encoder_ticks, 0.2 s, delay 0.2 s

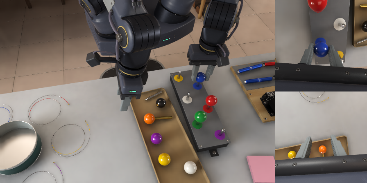R joints -20 34 -21 80 -21 72 110, 519 -257 151, -5 -20 -98, -98 20 1, 45. L joints -18 41 10 91 -29 56 25, 485 27 84, 6 -4 -100, -32 -95 2, 34. Torso joints 429. Camera 870 -350 664, -56 22 -80, 37 93 0
1826,2434,1806,2960,1814,2872,3302,45,1843,2518,2165,3089,1714,2687,2332,34,429

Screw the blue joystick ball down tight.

1825,2433,1806,2959,1814,2874,3301,45,1931,2537,2299,3089,1608,2730,1801,0,428
